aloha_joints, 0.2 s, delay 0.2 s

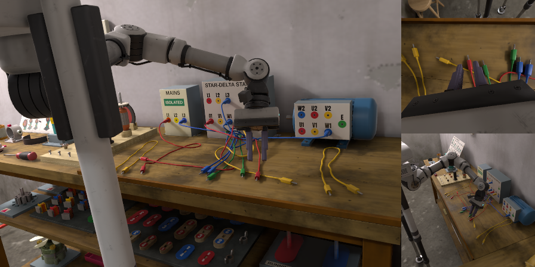R joints -4 103 108 101 48 72 -81, 504 -347 56, -50 1 -87, 1 100 0, 24. Torso joints 573. Base. Camera -287 -426 343, 93 26 -26, 24 -97 -11
[-0.078, 1.801, 1.884, 1.758, 0.841, 1.261, -1.418, 0.21, 0.573, 0.000, 0.000, 0.000]

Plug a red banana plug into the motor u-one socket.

[-0.078, 1.790, 1.897, 1.760, 0.852, 1.250, -1.414, 0.18, 0.573, 0.000, 0.000, 0.000]
